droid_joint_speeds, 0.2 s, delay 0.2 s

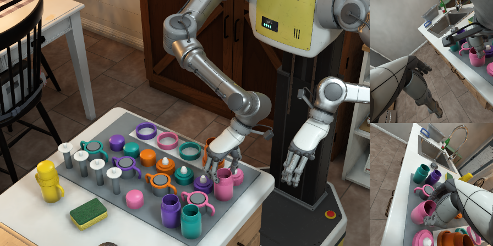R joints 87 9 -81 69 -129 89 -75, 629 133 97, 0 0 -100, 91 -42 0, 41, tips 14 21 134, 26 78 136, 7 78 136, -11 44 71. L joints 28 76 -35 136 44 -76 65, 552 333 183, 0 0 -100, -100 -1 0, 104, tips 9 10 133, 25 -112 135, 7 -113 135, -11 -113 131. Torso joints 839. Base. Camera 1700 908 1366, -59 -51 -63, -63 77 -3

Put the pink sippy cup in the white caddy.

[0.17, 0.10, 0.09, 0.12, 0.15, 0.13, -0.03, 0.77, 0.005, 0.028, -0.007, -0.001, -0.012, -0.001, 0.000, -0.012, -0.002, 0.000, 0.000, -0.006, 0.00, 0.00, 0.00, 0.01, 0.00, 0.00, 0.00, 0.00, 0.000, 0.000, 0.000, 0.000, 0.000, 0.000, 0.000, 0.000, 0.000, 0.000, 0.000, 0.000, 0.000, 0.000, 0.000, 0.00]
